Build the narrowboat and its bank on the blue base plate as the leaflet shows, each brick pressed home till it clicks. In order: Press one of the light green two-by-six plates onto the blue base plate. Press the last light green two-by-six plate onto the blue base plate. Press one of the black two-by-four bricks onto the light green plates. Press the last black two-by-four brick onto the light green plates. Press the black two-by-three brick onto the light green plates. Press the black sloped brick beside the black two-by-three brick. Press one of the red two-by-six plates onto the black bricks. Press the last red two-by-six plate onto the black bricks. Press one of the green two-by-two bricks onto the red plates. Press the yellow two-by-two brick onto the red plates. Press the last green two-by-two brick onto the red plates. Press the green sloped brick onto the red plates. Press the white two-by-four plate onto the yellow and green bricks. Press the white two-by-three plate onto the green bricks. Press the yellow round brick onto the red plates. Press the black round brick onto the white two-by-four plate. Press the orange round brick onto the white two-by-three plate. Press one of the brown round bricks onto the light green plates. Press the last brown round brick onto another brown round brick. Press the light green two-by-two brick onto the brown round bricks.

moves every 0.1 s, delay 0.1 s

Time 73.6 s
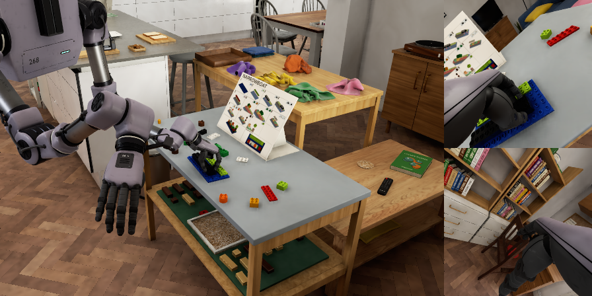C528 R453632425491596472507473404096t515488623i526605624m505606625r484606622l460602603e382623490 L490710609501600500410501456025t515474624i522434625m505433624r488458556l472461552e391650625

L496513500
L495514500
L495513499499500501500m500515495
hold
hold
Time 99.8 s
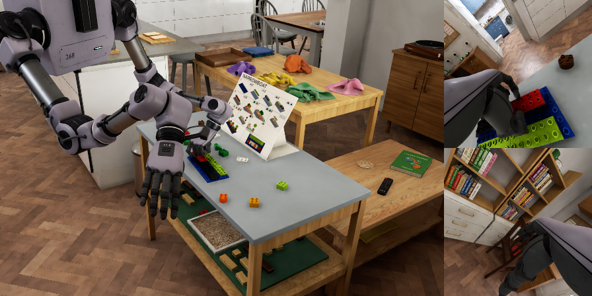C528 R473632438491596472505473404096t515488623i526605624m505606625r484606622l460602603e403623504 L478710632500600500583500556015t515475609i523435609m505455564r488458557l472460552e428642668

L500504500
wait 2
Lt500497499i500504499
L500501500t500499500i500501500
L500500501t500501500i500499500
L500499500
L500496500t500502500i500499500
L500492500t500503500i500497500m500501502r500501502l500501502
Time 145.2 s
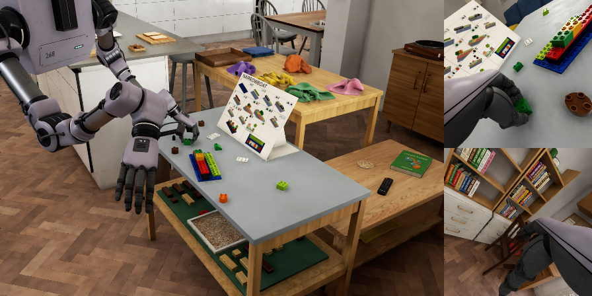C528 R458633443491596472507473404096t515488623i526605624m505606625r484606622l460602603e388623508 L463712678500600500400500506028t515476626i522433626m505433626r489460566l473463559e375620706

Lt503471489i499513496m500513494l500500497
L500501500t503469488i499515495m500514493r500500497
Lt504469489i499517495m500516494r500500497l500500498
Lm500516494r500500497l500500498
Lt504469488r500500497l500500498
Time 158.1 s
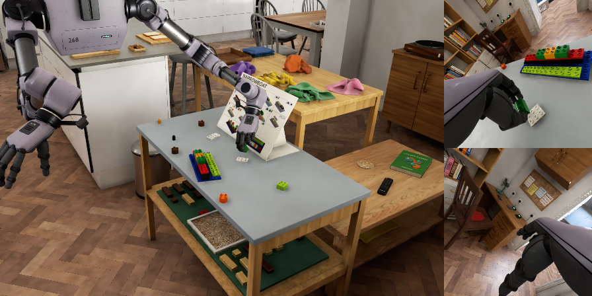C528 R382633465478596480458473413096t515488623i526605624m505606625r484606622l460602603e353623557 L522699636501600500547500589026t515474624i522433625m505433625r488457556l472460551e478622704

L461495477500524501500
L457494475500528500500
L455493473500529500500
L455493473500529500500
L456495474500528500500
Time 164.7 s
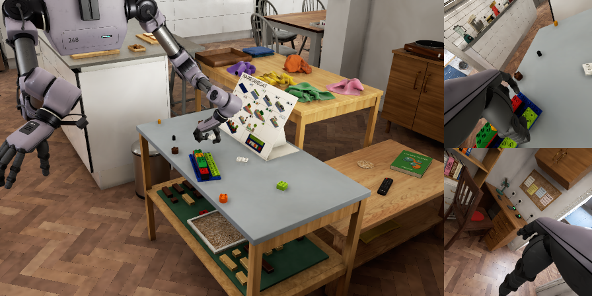C528 R382633465478596481458473413096t515488623i526605624m505606625r484606622l460602603e353623557 L487701656500600500598500481031t515485610i524422611m505456574r489460566l473462559e464630710

L507503563501518500500t501495498i500503501m500500499r500500499
L507504562501517500500t500500499i500501497m500501500r500500501
L507507558500516500500t500498500i500501499m500501500r500500501
L506510550500514500500t500501500i500500498m500500501
L504512536500510500500
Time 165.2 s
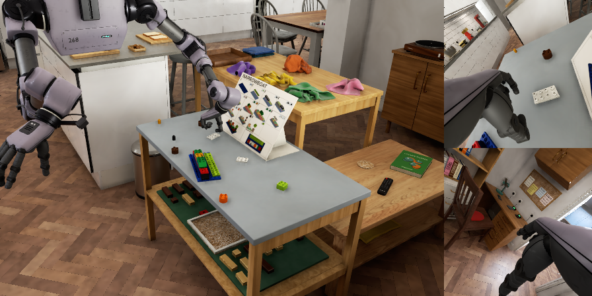C528 R382633465478596481458473413096t515488623i526605624m505606625r484606622l460602603e353623557 L490704689500600500587500450028t516483608i524423611m505457574r489460566l473462559e468613727

L502513520501506500500t500501500
L500510508
L499505502
L501501501500500500500
hold
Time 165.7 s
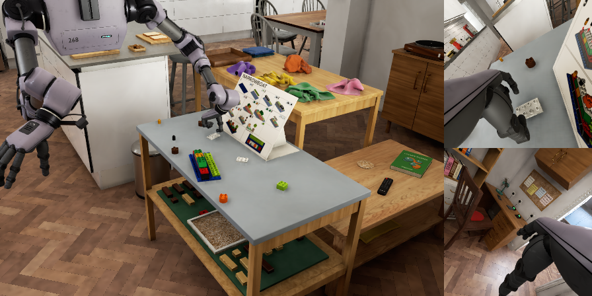C528 R382633465478596480458473413096t515488623i526605624m505606625r484606622l460602603e353623557 L491709697500600500583500444028t516483608i524424609m505457575r489460566l473462559e465615727

hold
L500507499
L500515499
L499519499
L499518500500500499500
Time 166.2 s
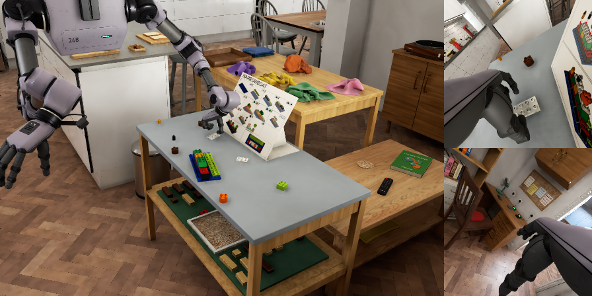C528 R382633465478596480458473413096t515488623i526605624m505606625r484606622l460602603e353623557 L491714697499600500583501444028t516483608i524424609m505457575r489460566l473462559e461621724

L500513500
L499508500
hold
hold
hold
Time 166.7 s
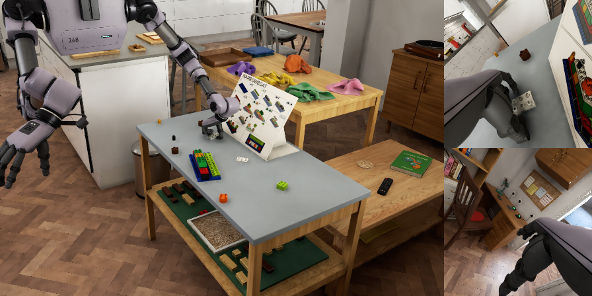C528 R382633465478596480458473413096t515488623i526605624m505606625r484606622l460602603e353623557 L491718697500600500583500444028t516483608i524424609m505457575r489460566l473462559e459625721

hold
Lt500495500i500503500
L500501500t500493500i500505500
hold
Li500505500
Li500504500
Lt500499500i500504501
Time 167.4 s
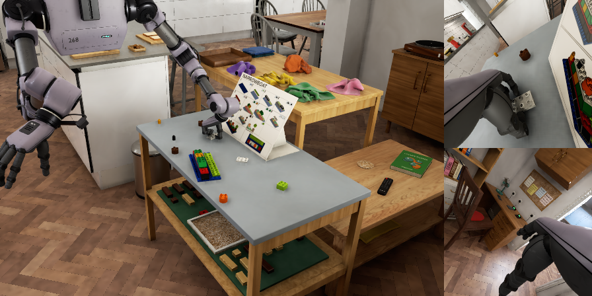C528 R382633465478596480458473413096t515488623i526605624m505606625r484606622l460602603e353623557 L491719697500600500583500444019t516477608i523430609m505457575r489460566l473462559e459625721

L500501500t500498500i500504500
Lt500497500i500505500
Lt500500499i500501500m500500499r500500499
Lt500498499i500503499m500500497r500500497l500500498
hold
Lt501496499i500504499m500500497r500500497l500500497
L500500500t501496499m500500497r500500497
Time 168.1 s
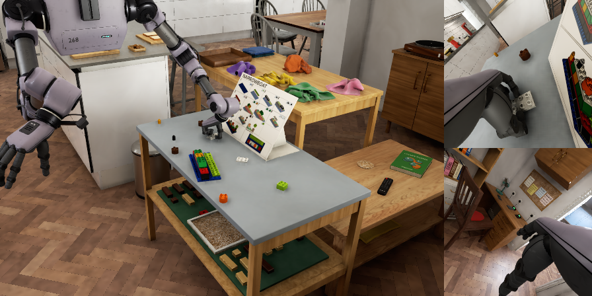C528 R382633465478596480458473413096t515488623i526605624m505606625r484606622l460602603e353623557 L491719697500600500583500444015t515476608i523434609m505456572r489460564l473462557e459625721

Lm500500497r500500497l500500498
Lm500500497r500500497l500500498
L499497499
L499490498m500500497r500499498l500499498
L498484490500495501500
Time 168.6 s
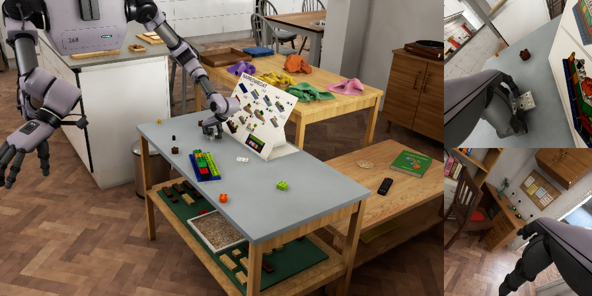C528 R382633465478596480458473413096t515488623i526605624m505606625r484606622l460602603e353623557 L491717697500600500583500444015t516475608i523434609m505456568r489460559l473462554e460623723

L496479475500489501500
L492479461500483500500t500496499i500505498m500499498r500499499l500499499
L490482450500479500500
L489485445500476501500
L489486443499475501500
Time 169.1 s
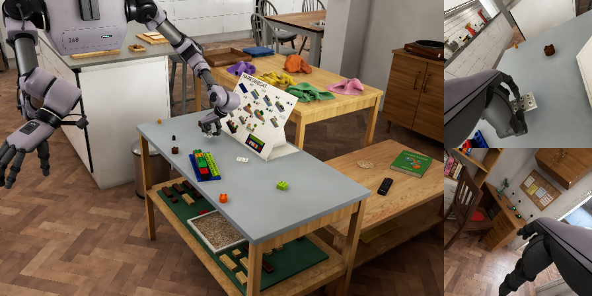C528 R382633465478596480458473413096t515488623i526605624m505606625r484606622l460602603e353623557 L487707678500600501595500468015t515475608i523434609m505455564r488458558l472461552e465622720

L488486444499475500500
L488487444499476500500
L488487444500476500500
L489488445500476500500
L490493451499478500500
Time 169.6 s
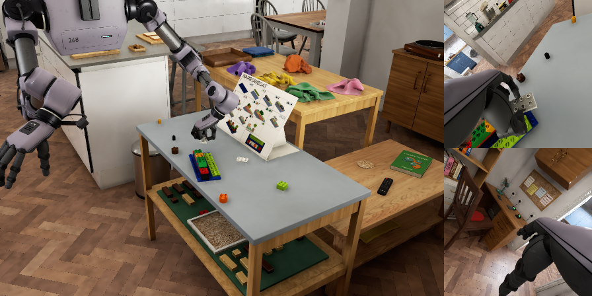C528 R382633465478596480458473414096t515488623i526605624m505606625r484606622l460602603e353623557 L481700648500600501599500514015t515475608i523434609m505455564r488458558l472460552e462630710

L491499457499481500500
L494505470499487500500
L497509485499493500500
L499509496
L500505500500500500500
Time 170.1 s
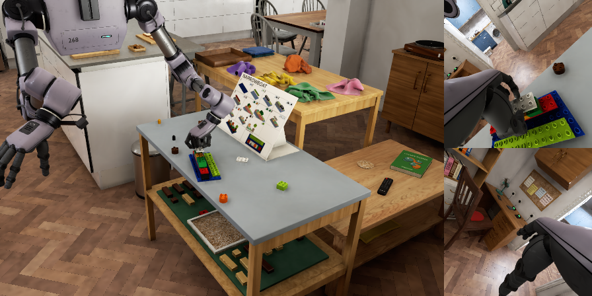C528 R382633465478596480458473413096t515488623i526605624m505606625r484606622l460602603e353623557 L478701631500600500592500539015t515475608i523434609m505455564r488458558l472460552e456638701

L500502500
L500501500
L500501500
hold
hold
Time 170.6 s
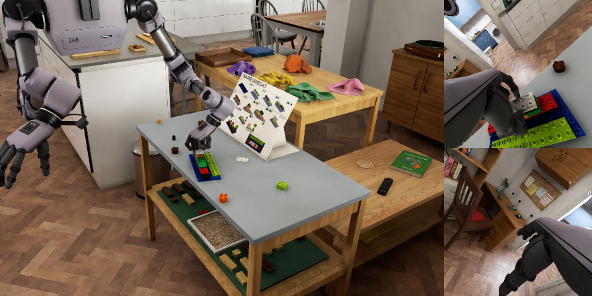C528 R382633465478596480458473413096t515488623i526605624m505606625r484606622l460602603e353623557 L478702631500600500592500539015t515475608i523434609m505455564r488458558l472460552e456638701

L500502500
L500504500
L500504499
L500503500
L500504500
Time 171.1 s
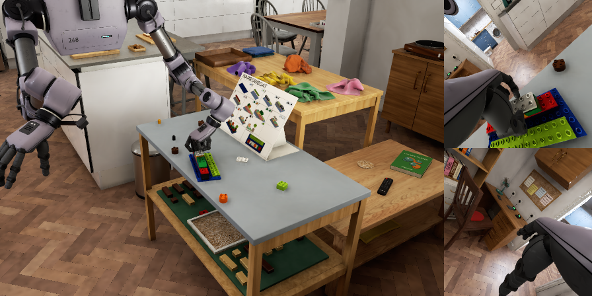C528 R382633465478596480458473413096t515488623i526605624m505606625r484606622l460602603e353623557 L478704631500600500592500539015t515475608i523434609m505455564r488458558l472460552e455639700

L500504500
L500503500
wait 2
L500502500t501498500i500503500
L500501500t500500501i500501500
L500500500t500501500i500499500
L500499500
L500496500t500502500i500498500
L500492500i500497500m500501503r500501503l500501502
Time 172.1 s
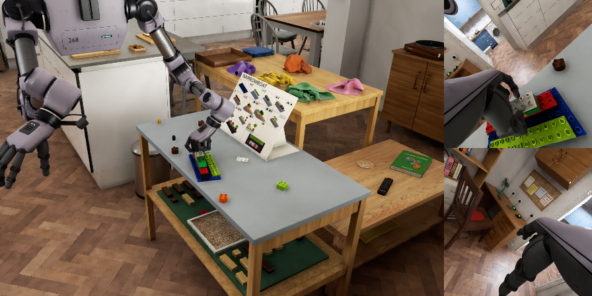C528 R382633465478596480458473413096t515488623i526605624m505606625r484606622l460602603e353623557 L478704631500600500592500539016t515476608i523433609m505455564r488458558l472460552e456639700

L500490500m500500506r500501505l500501504
L500491500m500501507r500501505l500501505
Lm500500506r500501505l500501504
L500499500l500501503
Lm500500502
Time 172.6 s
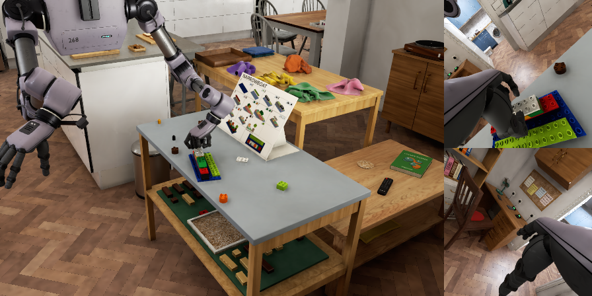C528 R382633465478596480458473413096t515488623i526605624m505606625r484606622l460602603e353623557 L478700631500600500592500539019t515477608i523431609m505456572r489460564l473462558e457637702

Lr500500501l500500501
Lt500498500i500501500m500500501
L500501500t500495500i499505500
L500502500t500492500i499508500
L500503500t500490500i499510500
L500503500t501498499i500502499m500500499
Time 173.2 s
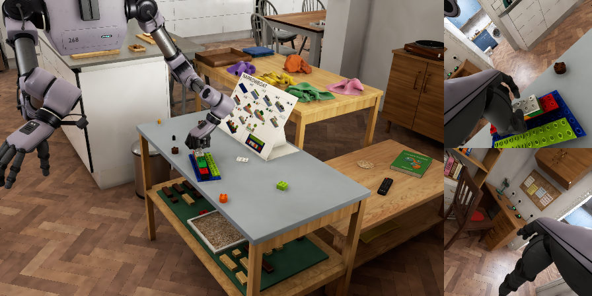C528 R382633465478596480458473413096t515488623i526605624m505606625r484606622l460602603e353623557 L478701631500600500592500539007t515469608i522438609m505456574r489460566l473462559e457637701

L500503500t500505500i500500501m500501500
L500503500t500504500i500502501m500500501
L500503500t500498501m500500501
L500504500
L500507500t500495500
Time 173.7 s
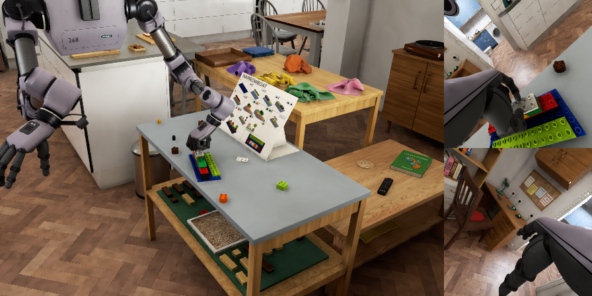C528 R382633465478596480458473413096t515488623i526605624m505606625r484606622l460602603e353623557 L478702631500600500592500539005t516469609i522442609m505457575r489460566l473462559e456638700

L500511501t500497499i500503499m500500499
L500515501t500493497i499507497m500500497r500500498l500500498
L500516502t501489496i499510495r500500497
L500516502m500500497r500500497l500500497
L498515502t500495501i499504500m500500497r500500497
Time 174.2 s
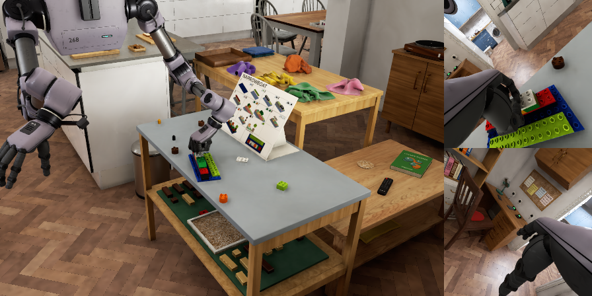C528 R382633465479596480458473413096t515488623i526605624m505606625r484606622l460602603e353623557 L479705631500600500592500538000t516461602i521450603m505456571r489460563l473462557e455639699

L497515501t500497503i500501503m500500497r500500497l500500498
L497513501t500498503m500500497r500500497l500500498
L497503501i500500503m500500497r500499497l500500498
L496491500t500499504i500500504m500500497r500499497l500499498
L497482500i500498503m500500497l500499498
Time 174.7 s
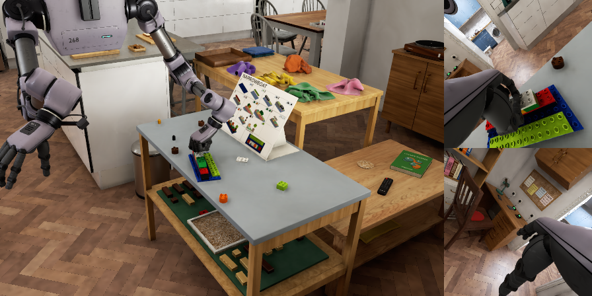C528 R382633465478596480458473413096t515488623i526605624m505606625r484606622l460602603e353623557 L478704631500600500592500539000t516461605i521449606m505456566r488459558l473462554e456639700

L500477500t499504504i500493504m500500508r500501508l500500506
L501484500m500501508l500501505
Lm500500506r500501506l500501505
Lt500502500i500498500m500499502r500500502l500500502
Li500499500
